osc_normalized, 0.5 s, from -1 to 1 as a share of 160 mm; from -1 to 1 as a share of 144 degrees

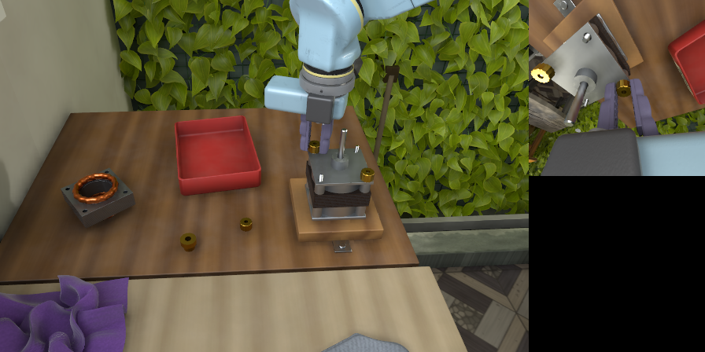R 506 -288 108, 0 0 -100, 94 -35 0, 16. Camera 618 214 463, -5 -77 -63, -100 6 1

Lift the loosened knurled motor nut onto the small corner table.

[0.003, -0.040, 0.015, -0.001, -0.001, 0.351, 1.00]
